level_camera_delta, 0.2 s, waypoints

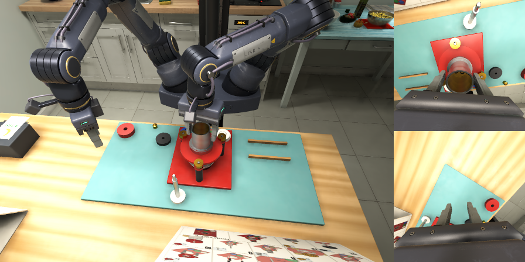R -296 452 403, 0 100 0, -48 0 88, 37. L 1 473 430, 0 100 0, -93 0 36, 66. Base. Camera 1495, -2 73 68, 100 3 0

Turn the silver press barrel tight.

R500500500 L500499500499438500500 B500500500
